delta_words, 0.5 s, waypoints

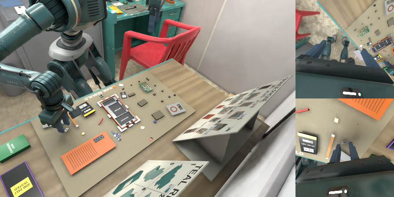R -244 577 375, 0 100 0, -25 0 -97, 25. L 70 341 794, 0 100 0, -25 0 -97, 110. Base. Camera 614, 9 72 69, 99 -12 0

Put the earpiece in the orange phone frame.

R down 14 tipaway 1 L right 0 B500500500
